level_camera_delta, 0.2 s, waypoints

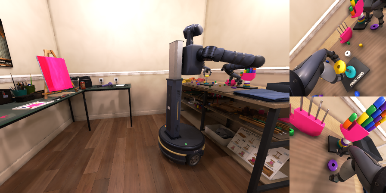R 985 177 1149, 5 100 0, 99 -5 -11, 76, tips 15 1 124, 24 92 126, 6 93 125, -10 41 66, -22 39 60. L 848 85 1449, 5 100 -1, -99 5 12, 45, tips 15 -18 124, 24 -78 125, 6 -77 125, -10 -43 56, -22 -41 51. Base. Camera 1009, -1 24 97, 100 3 0

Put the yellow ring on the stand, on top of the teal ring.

R500500500500500500501t500500500m500501500r500500500l500500500 L499505499500500500486t501479496i499511498m500510498r500500500l500500500 B500500500
